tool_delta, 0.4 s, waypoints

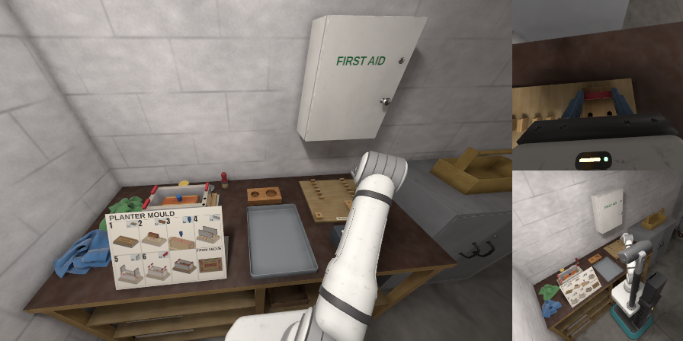R 601 651 623, 56 83 3, 6 0 -100, 51. Base. Head -5 36. Camera 704, 0 59 81, 100 0 0

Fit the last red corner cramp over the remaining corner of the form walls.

R503501495500500500490
